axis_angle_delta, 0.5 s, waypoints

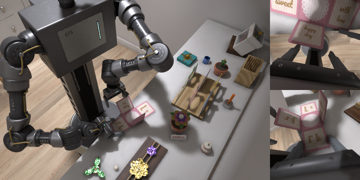R 381 -57 815, 11 74 -66, 99 -14 0, 87. L 263 34 845, 1 0 -100, -10 -100 0, 98. Camera 823 -320 1806, -45 40 -80, 67 74 0

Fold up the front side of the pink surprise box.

right position: -0.1 0.0 -0.3; rotation: -0.98 0.20 0.09 0.5; gripper: 8.1
left position: 5.9 -0.5 3.6; rotation: 0.04 -1.00 0.00 1.9
